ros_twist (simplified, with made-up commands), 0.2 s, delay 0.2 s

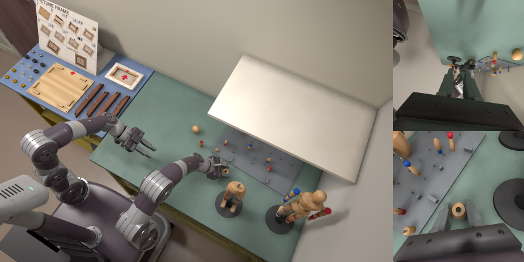R 480 -368 25, 37 -56 -74, -83 -56 1, 36. L 351 -56 169, 5 -82 -58, 100 6 0, 25. Base. Camera 56 -439 1284, 39 21 -90, 49 -87 0

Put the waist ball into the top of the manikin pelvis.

right_twist: {linear: {x: -0.002, y: -0.003, z: 0.068}, angular: {x: 0.00, y: 0.00, z: 0.00}}
right_gripper: {position: 0.026}
left_twist: {linear: {x: 0.000, y: 0.000, z: 0.000}, angular: {x: 0.00, y: 0.00, z: 0.00}}
left_gripper: {position: 0.025}
cmd_vel: {linear: {x: 0.000, y: 0.000}, angular: {z: 0.00}}
